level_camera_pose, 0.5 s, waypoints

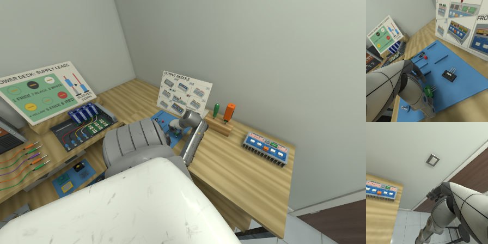R 472 255 106, 0 100 0, 89 0 46, 104, tips 9 -10 133, 25 112 135, 7 113 135, -11 113 131. L -45 641 546, -2 100 3, 85 3 -52, 26, tips 15 -21 122, 17 -81 123, 7 -47 80, -11 -44 71. Base. Head 63 45. Camera 661, 0 70 71, 100 0 0
R618564277500600500589500546104t500500500i500500500m500500500r500500500 L489660386498600503585503448026t500500500i500500500m500500500r500500500 B500500500 E500500

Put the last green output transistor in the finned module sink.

L489663387499600503585503447027
